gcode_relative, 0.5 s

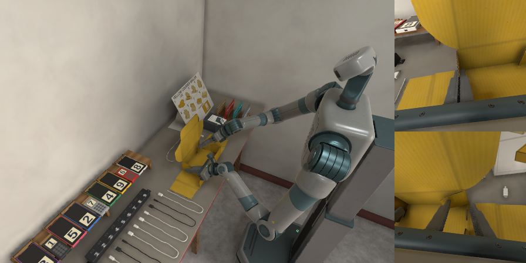R 673 -110 49, 68 19 -71, -6 -95 -31, 50. L 672 102 26, 86 -4 -50, -5 -100 0, 2. Base. Camera 253 928 1096, 31 -70 -64, -91 -42 2

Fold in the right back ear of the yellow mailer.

T1 G91 G1 X-40.2 Y-22.8 Z47.1 A-2.3 B-1.5 C-0.2 S50.5
T2 G91 G1 X0.0 Y0.0 Z0.0 A0.0 B0.0 C0.0 S0.0
